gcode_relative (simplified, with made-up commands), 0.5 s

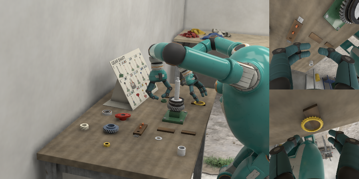R 285 -245 53, -57 9 -82, -28 -96 9, 79, tips 0 -49 145, 12 47 146, -12 47 146. L 437 160 156, -16 8 -98, -81 -58 8, 18, tips 0 18 129, 12 -17 130, -12 -17 131. Camera 60 1807 766, 28 -91 -32, -95 -30 3

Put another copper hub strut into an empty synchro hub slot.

T1 G91 G1 X0.0 Y0.0 Z0.0 A0.0 B0.0 C0.0 S79.2
T2 G91 G1 X64.7 Y50.3 Z-79.7 A-0.3 B-1.0 C22.3 S18.1
